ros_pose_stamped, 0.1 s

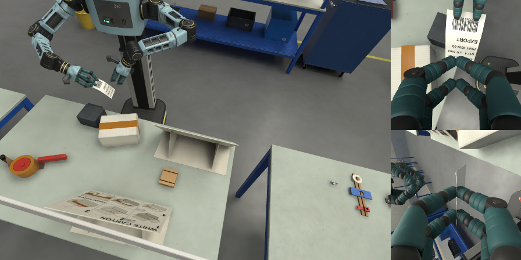R 465 -45 1048, -2 85 -53, 2 -53 -85, 0, tips 18 -4 130, 19 6 130, -19 6 129, -19 -4 129. L 465 77 1079, 10 -57 -82, -99 -16 -1, 0, tips 19 7 130, 19 -7 130, -19 -6 131, -19 7 131. Base. Camera 1271 515 1835, -58 2 -81, -8 99 8
right_pose: {position: {x: 0.4648, y: -0.0451, z: 1.0481}, orientation: {x: -0.873, y: -0.015, z: 0.005, w: 0.487}}
right_gripper: {position: 0.0000}
right_thumb: {thumb_x: 0.0185, thumb_y: -0.0038, thumb_z: 0.1303}
right_index: {index_x: 0.0186, index_y: 0.0060, index_z: 0.1304}
right_middle: {middle_x: -0.0186, middle_y: 0.0063, middle_z: 0.1287}
right_ring: {ring_x: -0.0186, ring_y: -0.0038, ring_z: 0.1292}
left_pose: {position: {x: 0.4654, y: 0.0775, z: 1.0795}, orientation: {x: 0.726, y: -0.618, z: 0.233, w: 0.191}}
left_gripper: {position: 0.0000}
left_thumb: {thumb_x: 0.0186, thumb_y: 0.0065, thumb_z: 0.1304}
left_index: {index_x: 0.0186, index_y: -0.0066, index_z: 0.1302}
left_middle: {middle_x: -0.0186, middle_y: -0.0063, middle_z: 0.1305}
left_ring: {ring_x: -0.0186, ring_y: 0.0068, ring_z: 0.1306}
base: {forward: 0.0000, left: 0.0000, turn_left: 0.000}

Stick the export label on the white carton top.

right_pose: {position: {x: 0.4705, y: -0.0442, z: 1.0453}, orientation: {x: -0.874, y: -0.014, z: 0.008, w: 0.486}}
right_thumb: {thumb_x: 0.0185, thumb_y: 0.0193, thumb_z: 0.1157}
right_index: {index_x: 0.0186, index_y: -0.0278, index_z: 0.1037}
right_middle: {middle_x: -0.0186, middle_y: -0.0228, middle_z: 0.1076}
right_ring: {ring_x: -0.0186, ring_y: 0.0262, ring_z: 0.1066}
left_pose: {position: {x: 0.4715, y: 0.0784, z: 1.0766}, orientation: {x: 0.727, y: -0.617, z: 0.232, w: 0.193}}
left_thumb: {thumb_x: 0.0186, thumb_y: 0.0046, thumb_z: 0.1296}
left_index: {index_x: 0.0186, index_y: -0.0028, index_z: 0.1288}
left_middle: {middle_x: -0.0186, middle_y: -0.0026, middle_z: 0.1292}
left_ring: {ring_x: -0.0186, ring_y: 0.0031, ring_z: 0.1292}
base: {forward: 0.0344, left: -0.0003, turn_left: 0.060}
